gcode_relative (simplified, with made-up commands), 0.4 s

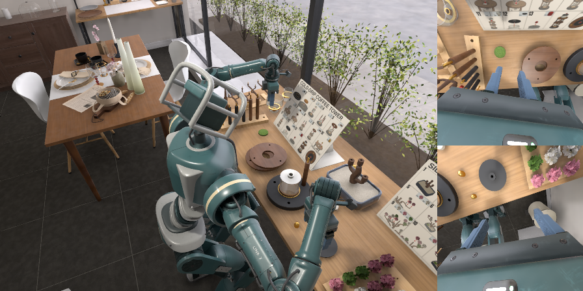R 268 -370 216, 0 0 -100, -12 -99 0, 97. L 509 326 245, 0 0 -100, -32 -95 0, 34. Base. Camera -167 -745 1053, 25 71 -66, 92 -38 -7

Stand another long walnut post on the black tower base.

T2 G91 G1 X10.7 Y97.3 Z0.8 A-0.2 B0.4 C6.9 S34.0
